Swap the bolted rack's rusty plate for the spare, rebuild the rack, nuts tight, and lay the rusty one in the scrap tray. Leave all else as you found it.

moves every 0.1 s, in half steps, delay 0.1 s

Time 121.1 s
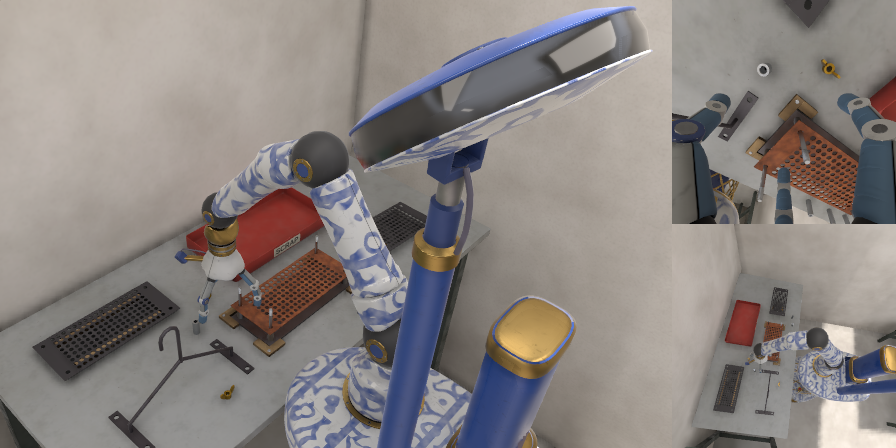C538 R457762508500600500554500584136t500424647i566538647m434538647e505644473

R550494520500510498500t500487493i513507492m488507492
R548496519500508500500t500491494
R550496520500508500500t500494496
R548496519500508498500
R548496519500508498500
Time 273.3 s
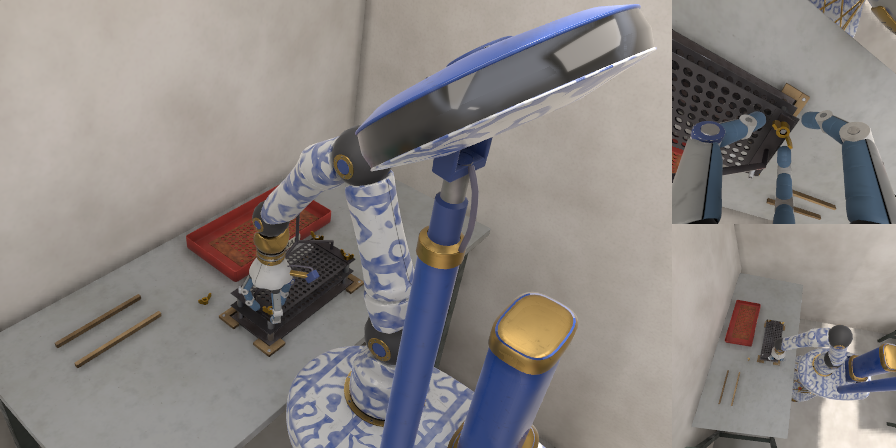C538 R483757498500600500435500424047t500468646i527516646m473516647e521633461

R495498489500500498500
R499502474507500493500
R503504456516500486500
R491506449520500484500t500501500
R475508455520500484500
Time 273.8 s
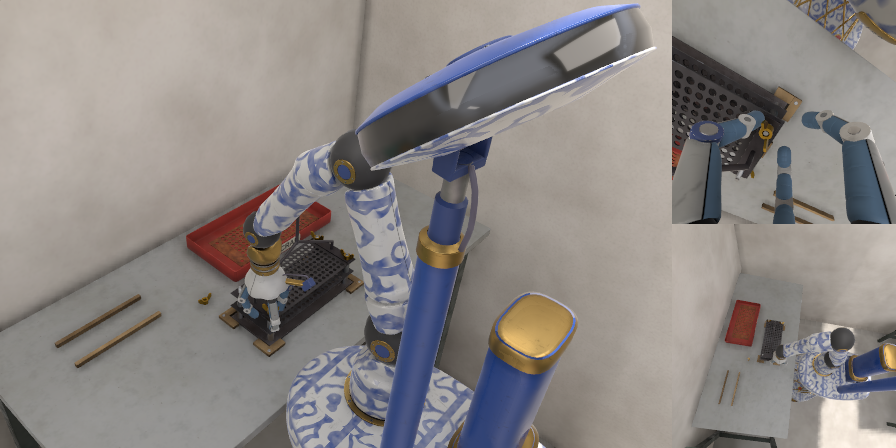C538 R482758491507600507436510424049t500466647i527516646m473516647e520633457

R458508475516500486500t500503499
R452504499513500489500t500504499
R461502526t500505499
R477502542t500505499
R503502547
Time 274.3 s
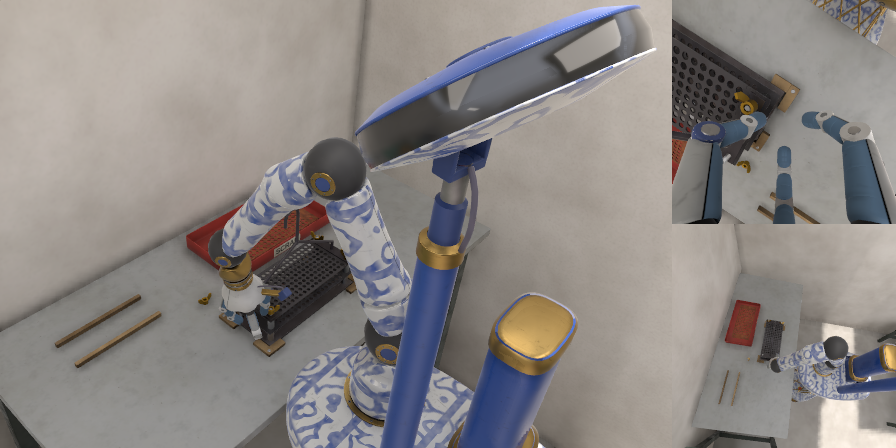C538 R474759490516597518437524426046t500470646i527516646m473516647e511636454

R526500539t500499500
R542500519t500497501
R549500497t500495502
R537500472t500494502
R521500456
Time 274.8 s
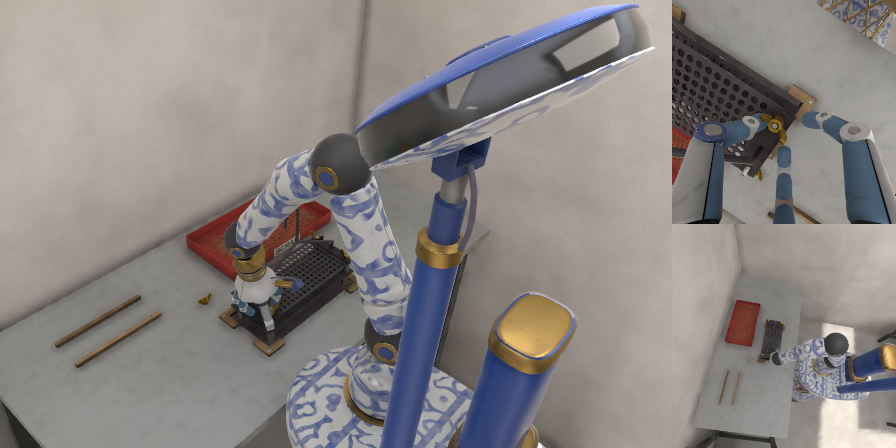C538 R481759496515597518437524426046t500470646i527516646m473516647e513635457

R495500453t500498500
R472500461
R458500483t500502499
R453500505t500504499
R463502528t500505499
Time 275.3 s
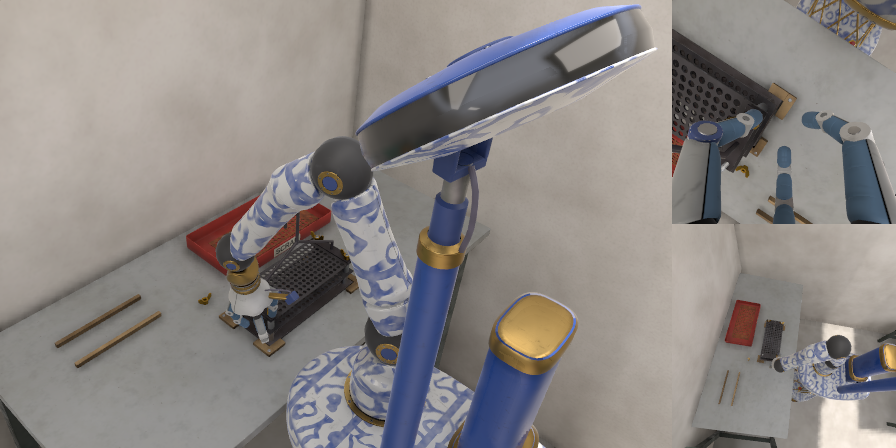C538 R477759487516597518437524426050t500464647i527516646m473516647e513635453

R481502544t500504499
R507500547t500503500
R530500537
R542500517t500497501
R549502493t500494501
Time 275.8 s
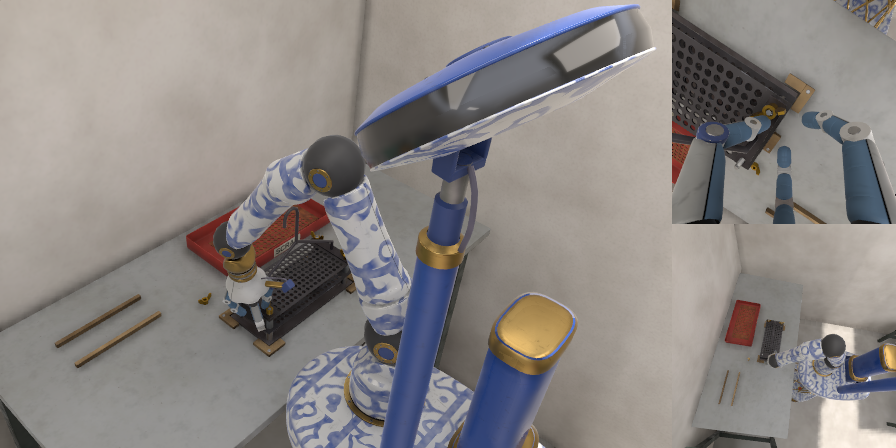C538 R476759496515597518437524426044t500474645i527516646m473516647e510636457

R540500468t500494501
R521500454t500496501
R491500455
R469500467
R457500487t500503499
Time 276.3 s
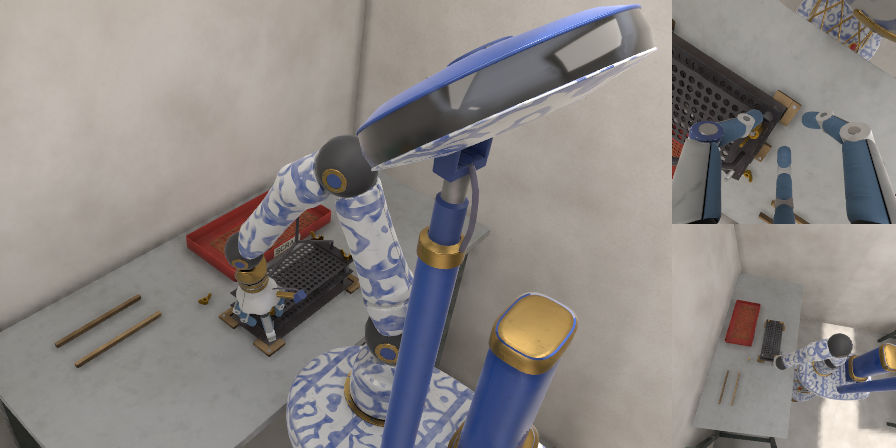C538 R481760488515597518437524426050t500464648i527516646m473516647e515634454

R455500509t500504499
R466500533t500505499
R485500547500500500500t500505499
R511500545
R533500534
